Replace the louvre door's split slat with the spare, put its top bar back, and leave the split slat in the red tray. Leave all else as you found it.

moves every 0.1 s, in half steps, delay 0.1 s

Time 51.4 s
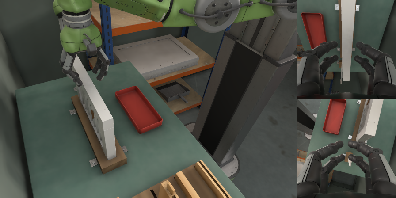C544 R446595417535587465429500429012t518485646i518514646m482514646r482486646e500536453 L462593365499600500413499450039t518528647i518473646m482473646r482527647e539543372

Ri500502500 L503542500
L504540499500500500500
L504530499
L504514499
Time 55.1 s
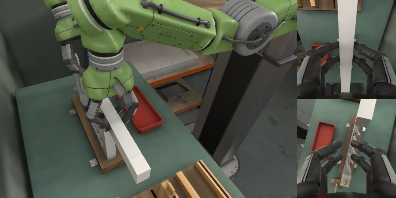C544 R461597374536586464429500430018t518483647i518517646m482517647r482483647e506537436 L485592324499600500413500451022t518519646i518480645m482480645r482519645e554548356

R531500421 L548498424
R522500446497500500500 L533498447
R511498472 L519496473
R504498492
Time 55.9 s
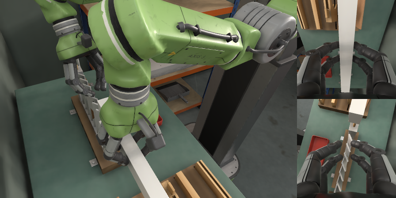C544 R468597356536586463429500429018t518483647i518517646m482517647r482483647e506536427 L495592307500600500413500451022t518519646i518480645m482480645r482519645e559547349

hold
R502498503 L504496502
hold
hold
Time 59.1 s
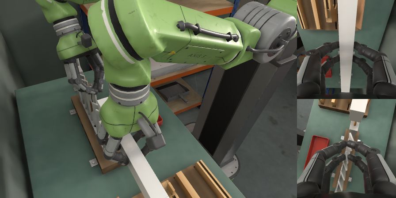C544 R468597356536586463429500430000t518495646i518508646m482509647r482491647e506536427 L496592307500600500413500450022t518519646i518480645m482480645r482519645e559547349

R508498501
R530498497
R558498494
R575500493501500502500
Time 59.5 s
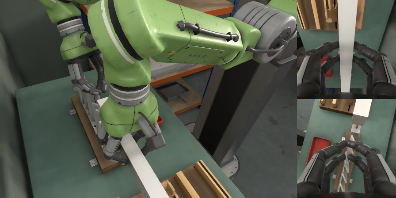C544 R472597356536586463429500430000t518495646i518508646m482509647r482491647e508537428 L495592307500600500413500450022t518519646i518480645m482480645r482519645e559547349

R577500499502500503500
R569506528510506510500
R562512559518512517500
R555516576521514522500
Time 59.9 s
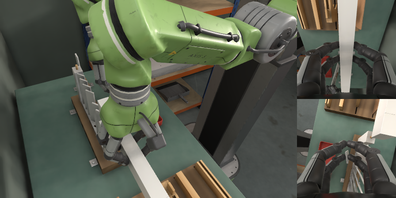C544 R487599359529590467426499432000t518495646i518508646m482509647r482491647e521541433 L496592307500600500413500450022t518519646i518480645m482480645r482519645e559547349

R552516581522514523500t500502499
R552518581525514523500
R552520581525514523500
R549522581525516523500
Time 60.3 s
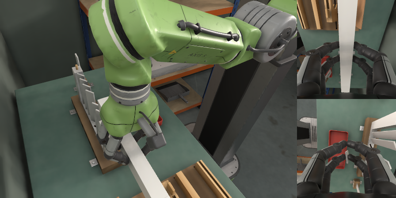C544 R497602376510597480420496440000t518495646i518508646m482509647r482491647e538544447 L496592307500600500413500450022t518519646i518480645m482480645r482519645e558547349

R546528581524514522500
R534542565519510518500
R521556542513506510500
R510560513508504501500
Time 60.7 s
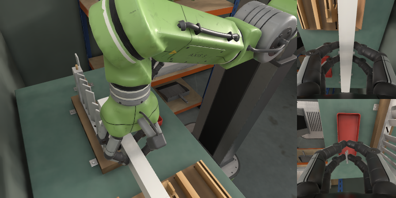C544 R505609391493600494416491447000t518495646i518508646m482509647r482491647e550548459 L496592307500600500413500450022t518519646i518480645m482480645r482519645e558547349

R505560486508502494500
R504554462507500490500
R507550450509500486500
R510560447511500482500
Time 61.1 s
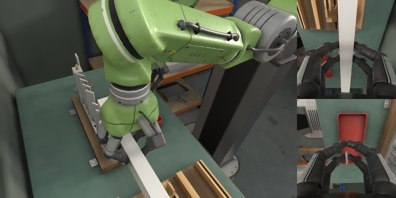C544 R506622386499600500415499448000t518495646i518508646m482509647r482491647e547551455 L496592307500600500413500450022t518519646i518480645m482480645r482519645e558547349

R511572452512500479500
R511580464512500479500
R510578477508500481500
R512572489507500482500i500497499
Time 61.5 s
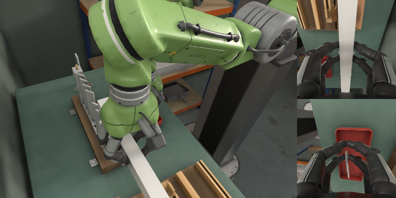C544 R508638377514599510416517449000t518495646i518508646m482509647r482491647e538554437 L496592307500600500413500450022t518519646i518480645m482480645r482519645e558547349

R512560496505500486500
R507534500502500493500
hold
hold
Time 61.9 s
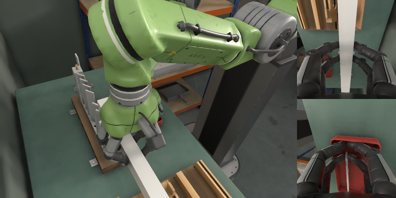C544 R510648376522596514418526450000t518495646i518508646m482509647r482492647e532556428 L496592307500600500413500450022t518519646i518480645m482480645r482519645e558547349

hold
hold
Rt500499499i500499499m500496498r500503498
Rt500494500i500504500m500502499r500498499
Rt500491501i500507501m500506500r500494500
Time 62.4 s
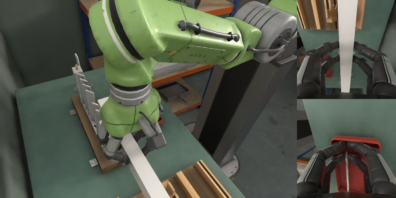C544 R510648376522597514418526449000t518494646i518508646m482509647r482491647e532556428 L496592307500600500413500450022t518519646i518480645m482480645r482519645e558547349

Rt500492501i500507501m500506500r500494500
hold
hold
hold
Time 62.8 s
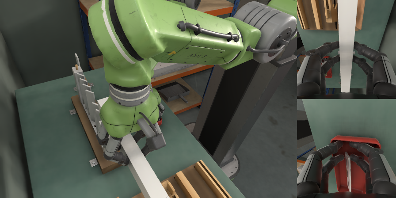C544 R510648376522597514418526449013t518485647i518514647m482515646r482486647e532556429 L496592307500600500413500450022t518519646i518480645m482480645r482519645e558547349

R500494503
R495464506497500500500
R487434512496500501500t500498500i500502500m500502500r500498500
R466426531490500503500
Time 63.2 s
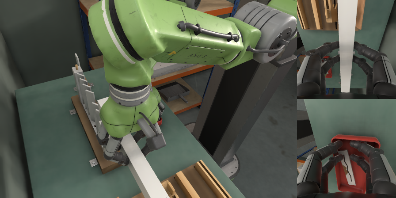C544 R510645376522597513418525449014t518485647i518515647m482515647r482485647e533555430 L496592307500600500413500450022t518519646i518480645m482480645r482519645e558547349

R443430548482500503500
R431436557480502503500
R425438560479502506500
R425440560479500506500
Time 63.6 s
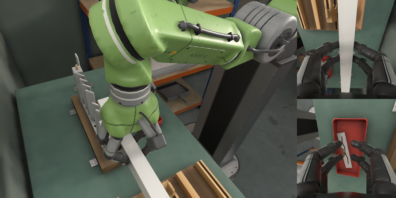C544 R499630384519598501417517447018t518483647i518517647m482517647r482483647e535552442 L496592307500600500413500450022t518519646i518480645m482480645r482519645e558547349

R426440558479500506500
R426440558479502506500e497502532 Le497496500
R426442558479502506500e489508526
R423446558480500503500e475500517 Le497498500
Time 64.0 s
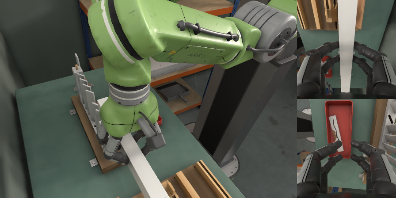C544 R482617395515598485416505446018t518483647i518517647m482517647r482483647e535550451 L496592307500600500413500450022t518519646i518480645m482480645r482519645e558547349

R418452557480500500500
R411464555482502496500
R407474553485502494500
R402482549486502491500
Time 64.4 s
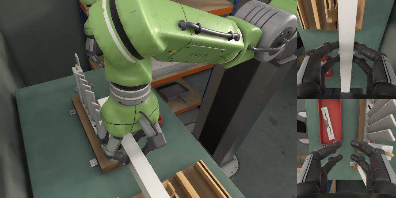C544 R465608407515594470415497447018t518483647i518517647m482517647r482483647e527549453 L496592307500600500413500450022t518519646i518480645m482480645r482519645e558547349

R402490546489502488500
R411494542492502489500
R428494534493502490500
R460494520
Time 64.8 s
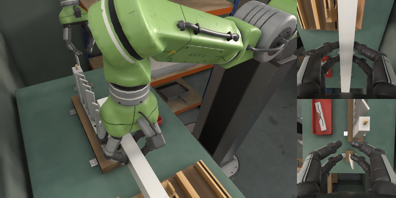C544 R444605416523589461415500448018t518483647i518517647m482517647r482483647e506543454 L495592307500600500413500450022t518519646i518480645m482480645r482519645e559547349

R490496507498500501500
hold
hold
hold
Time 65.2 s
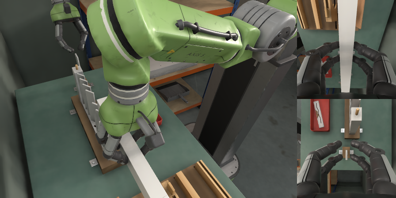C544 R438605419525588459415500448018t518483647i518517647m482517647r482483647e499540455 L495592307500600500413500450022t518519646i518480645m482480645r482519645e559547349

R502500499
R502510499500502500500
R503524498500506500500
R506532498
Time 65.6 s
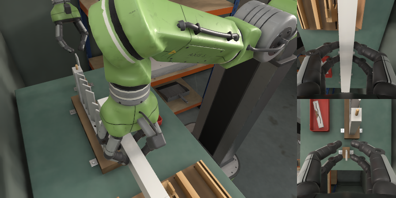C544 R438605418525588459414500448018t518483647i518517647m482517647r482483647e499541455 L496592307500600500413500450022t518519646i518480645m482480645r482519645e559547349

R504528499
R503520500
R503508500
hold
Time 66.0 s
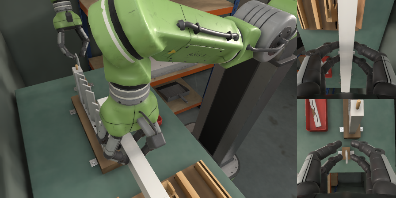C544 R439612418524588459413500450018t518483647i518517647m482517647r482483647e499544455 L496592307500600500413500450022t518519646i518480645m482480645r482519645e559547349

hold
Rt500506500i500494500m500495500r500506500
hold
Rt500506500m500495500
